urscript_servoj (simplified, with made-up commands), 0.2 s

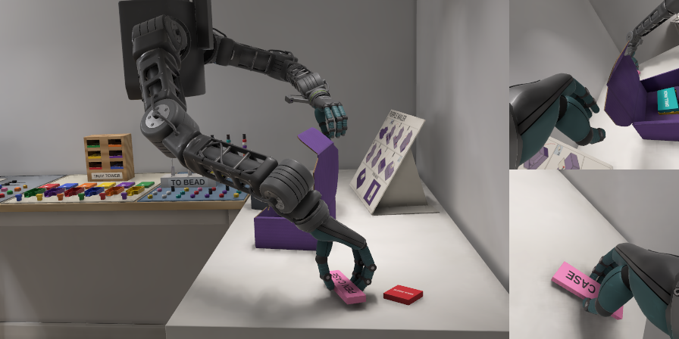R joints 17 47 8 47 76 -62 -68, 490 -650 26, 0 0 -100, 93 36 0, 31, tips 16 25 124, 21 70 125, 4 71 125, -13 71 122. L joints 73 44 -95 116 49 -20 25, 462 -37 227, 17 -38 -91, -38 83 -42, 29, tips 15 -25 125, 21 -69 125, 4 -68 125, -13 -69 121. Torso joints 514. Base. Camera 497 -1681 422, -15 97 -17, 99 15 -5
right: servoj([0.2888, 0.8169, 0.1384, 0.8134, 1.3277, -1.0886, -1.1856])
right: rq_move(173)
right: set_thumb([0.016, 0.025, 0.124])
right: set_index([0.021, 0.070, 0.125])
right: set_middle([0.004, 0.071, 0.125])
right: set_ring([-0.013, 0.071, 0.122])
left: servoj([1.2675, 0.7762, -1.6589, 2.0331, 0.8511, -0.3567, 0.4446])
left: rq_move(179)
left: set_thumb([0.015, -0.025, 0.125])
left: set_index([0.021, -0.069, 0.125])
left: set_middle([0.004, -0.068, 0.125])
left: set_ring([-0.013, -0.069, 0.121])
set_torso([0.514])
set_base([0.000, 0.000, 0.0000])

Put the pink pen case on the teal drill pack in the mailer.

right: servoj([0.1068, 0.8497, 0.2121, 1.0588, 1.3306, -1.0895, -1.0128])
right: rq_move(212)
right: set_thumb([0.016, 0.037, 0.121])
right: set_index([0.021, 0.062, 0.123])
right: set_middle([0.004, 0.067, 0.124])
left: servoj([1.2660, 0.7779, -1.6585, 2.0353, 0.8491, -0.3577, 0.4455])
left: set_middle([0.003, -0.068, 0.125])
set_base([0.000, 0.000, 0.0001])
